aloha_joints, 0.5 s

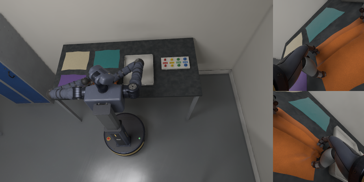R joints 78 10 -113 120 33 -93 120, 379 25 39, 0 0 -100, 100 -1 0, 64, tips 15 7 124, 24 87 125, 6 86 125, -10 41 66, -22 39 59. L joints 22 71 -58 137 17 -67 72, 383 250 36, 0 0 -100, -100 2 0, 72, tips 15 -3 125, 24 -90 125, 6 -90 125, -10 -40 66, -21 -40 60. Torso joints 750. Base. Camera -626 -380 1734, 46 9 -88, 1 -100 -9
[0.391, 1.234, -1.018, 2.395, 0.295, -1.172, 1.258, 0.75, 0.015, -0.003, 0.125, 0.024, -0.090, 0.125, 0.006, -0.090, 0.125, -0.010, -0.040, 0.066, -0.021, -0.040, 0.060, 1.356, 0.176, -1.979, 2.101, 0.583, -1.624, 2.097, 0.67, 0.015, 0.007, 0.124, 0.024, 0.087, 0.125, 0.006, 0.086, 0.125, -0.010, 0.041, 0.066, -0.022, 0.039, 0.059, 0.750, 0.000, 0.000, 0.000]

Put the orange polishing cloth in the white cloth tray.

[0.482, 1.143, -0.991, 2.278, 0.397, -1.184, 1.155, 0.58, 0.015, -0.010, 0.125, 0.024, -0.080, 0.125, 0.006, -0.080, 0.125, -0.010, -0.040, 0.066, -0.021, -0.040, 0.060, 1.394, 0.216, -1.963, 2.018, 0.610, -1.521, 2.013, 0.48, 0.015, 0.016, 0.124, 0.024, 0.075, 0.125, 0.006, 0.076, 0.125, -0.010, 0.041, 0.066, -0.021, 0.039, 0.059, 0.751, 0.000, 0.000, 0.000]
